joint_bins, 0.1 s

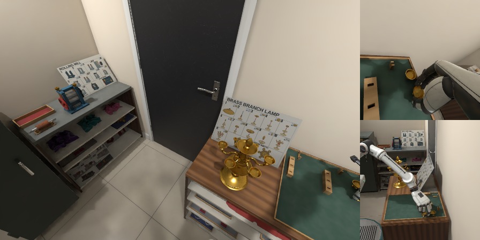R joints 26 51 77 -44 26 47, 747 -373 820, 0 0 -100, 66 -75 0, 35, tips 22 37 177, 34 93 178, 9 95 178, -14 57 89, -30 56 81. Torso joints 517. Base. Camera 13 200 1591, 63 40 -67, 53 -85 0

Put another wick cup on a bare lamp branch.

128 127 128 129 129 127 38 128 128 128 128 128 128 128 128 128 128 128 128 128 128 128 128 128 128 128
